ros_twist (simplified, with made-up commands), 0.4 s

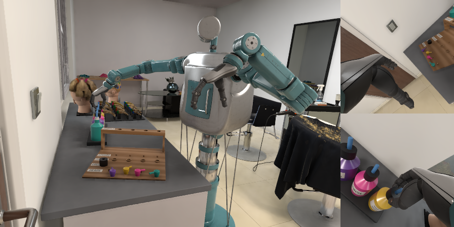R 507 -524 150, -1 0 -100, 96 -29 -1, 27, tips 14 23 124, 24 65 125, 7 65 125. L 438 380 338, 0 0 -100, -97 26 0, 96, tips 15 12 123, 21 -106 124, 4 -106 125. Base. Camera 976 883 476, -58 -78 -24, -81 59 6

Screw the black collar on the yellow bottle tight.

right_twist: {linear: {x: 0.000, y: -0.002, z: 0.000}, angular: {x: -0.01, y: 0.00, z: -1.74}}
right_gripper: {position: 0.012}
right_thumb: {thumb_x: 0.000, thumb_y: 0.000, thumb_z: 0.000}
right_index: {index_x: 0.000, index_y: 0.000, index_z: 0.000}
right_middle: {middle_x: 0.000, middle_y: 0.000, middle_z: 0.000}
left_twist: {linear: {x: 0.000, y: 0.000, z: 0.000}, angular: {x: 0.00, y: 0.00, z: 0.00}}
left_gripper: {position: 0.096}
left_thumb: {thumb_x: 0.000, thumb_y: 0.000, thumb_z: 0.000}
left_index: {index_x: 0.000, index_y: 0.000, index_z: 0.000}
left_middle: {middle_x: 0.000, middle_y: 0.000, middle_z: 0.000}
cmd_vel: {linear: {x: 0.000, y: 0.000}, angular: {z: 0.000}}
